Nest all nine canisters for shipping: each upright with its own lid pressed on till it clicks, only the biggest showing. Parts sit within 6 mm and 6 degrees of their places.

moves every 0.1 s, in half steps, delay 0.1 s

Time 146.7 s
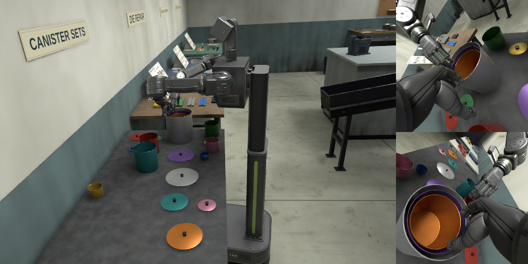C525 R446671730490599502471499404062t513502605i518577606m503577605r489577602l477579590e525606777 L434671689490599503469499405063t513498604i517423606m504423605r489423602l477422590e441599601

B541505556
B533504545
R514492498 L514492498 B521502529
hold
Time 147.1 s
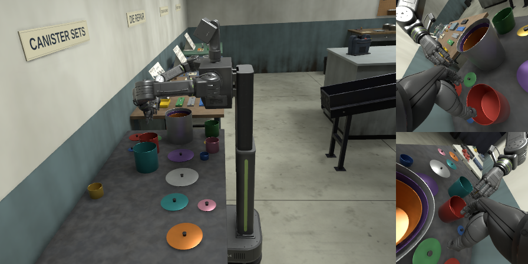C525 R418672716491600501485500401062t513502605i518577606m503577605r489577602l477579590e489606774 L411672673490600502483500401063t513498604i517423606m504423605r489423602l477422590e433598586

R510494501500500502500
hold
hold
hold
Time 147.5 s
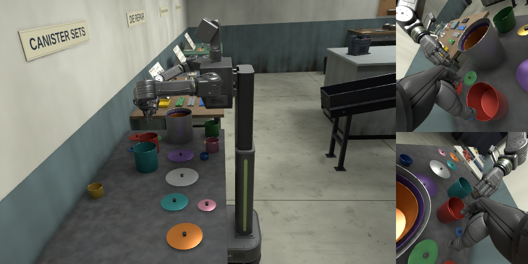C525 R419671715489599501486500401062t513502605i518577606m503577605r489577602l477579590e485606773 L412670673490599501484500401063t513498604i517423606m504423605r489423602l477422590e432598584

hold
hold
hold
hold
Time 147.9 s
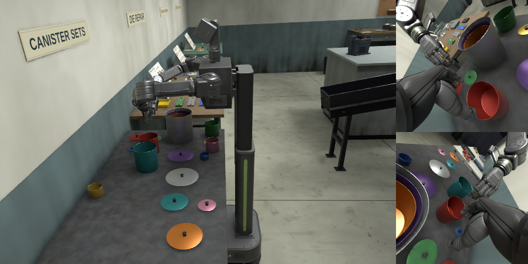C525 R418671715490599501486500401062t513502605i518577606m503577605r489577602l477579590e485606773 L411671673490600501484500401063t513498604i517423606m504423605r489423602l477422590e432598584

hold
hold
hold
R502502498 L502502498
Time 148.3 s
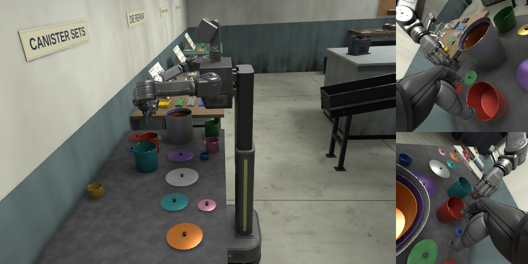C525 R418671715490599501486500401062t513502605i518577606m503577605r489577602l477579590e485606773 L411671673490599501484500401063t513498604i517423606m504423605r489423602l477422590e432598584

R504512497e498516498 L504512497e500518502
R504530497e498532498 L504530497e500534502
R502550498e493546497 L504550497e498552502
R502560498e493554497 L502560498e498560502
